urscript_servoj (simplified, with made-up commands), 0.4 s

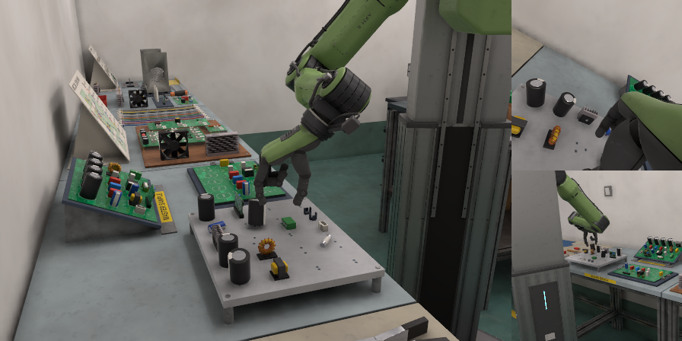R joints -10 40 113 -103 93, 353 -447 89, -1 -5 -100, 8 -100 5, 30, tips 15 16 124, 15 78 126, 6 43 74, -10 41 66. Torso joints 809. Base. Camera 1130 -419 414, -94 -9 -33, -9 100 -2
servoj([-0.1832, 0.7048, 1.9739, -1.7941, 1.6163])
rq_move(174)
set_thumb([0.015, 0.016, 0.124])
set_index([0.015, 0.078, 0.126])
set_middle([0.006, 0.043, 0.074])
set_ring([-0.010, 0.041, 0.066])
set_torso([0.809])
set_base([0.000, 0.000, 0.0000])

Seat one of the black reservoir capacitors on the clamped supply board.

servoj([-0.1815, 0.7040, 1.9714, -1.7934, 1.6145])
set_middle([0.006, 0.044, 0.074])
set_ring([-0.010, 0.041, 0.065])
set_base([0.000, 0.000, -0.1461])
